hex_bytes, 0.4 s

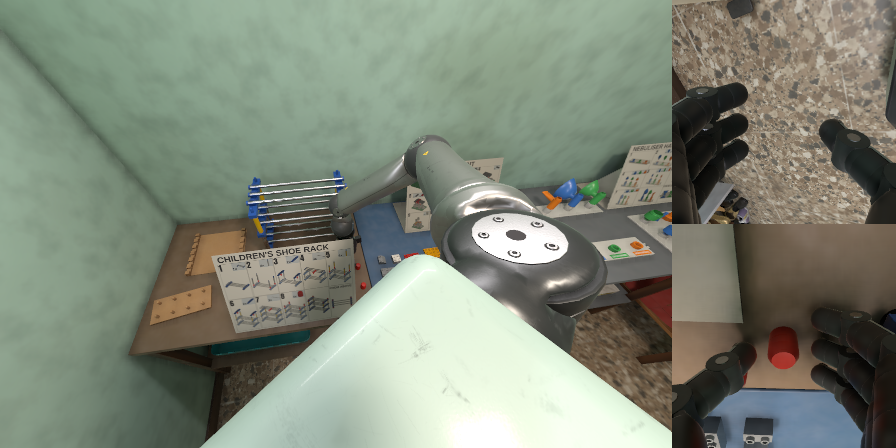R 56 812 465, 15 99 4, -27 0 96, 38, tips 0 -29 145, 23 27 147, 0 27 147, -23 27 147. L -76 1091 -469, 2 91 -41, 25 39 89, 50, tips 0 34 145, 23 -33 147, 0 -33 147, -23 -33 147. Base. Head -41 52. Camera 1615, 0 78 62, 100 0 0

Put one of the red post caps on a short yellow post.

80E8047FF800800800DB080088E8018007D88018007527ED8007EC8018008008008008008009A9800800800800800800800800800800800800800800800800800
